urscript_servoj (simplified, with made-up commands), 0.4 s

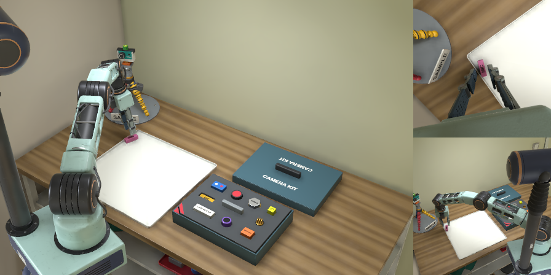R joints -50 73 3 38 -11 64 59, 512 531 72, 15 -1 -99, -8 -100 0, 34. Torso joints 397. Base. Camera -359 -1008 1307, 51 62 -59, 77 -64 -1
servoj([-0.8668, 1.2754, 0.0526, 0.6689, -0.1994, 1.1176, 1.0380])
rq_move(193)
set_torso([0.397])
set_base([0.000, 0.000, 0.0000])

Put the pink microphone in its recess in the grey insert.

servoj([-0.8647, 1.3190, 0.0523, 0.6637, -0.2006, 1.0718, 1.0301])
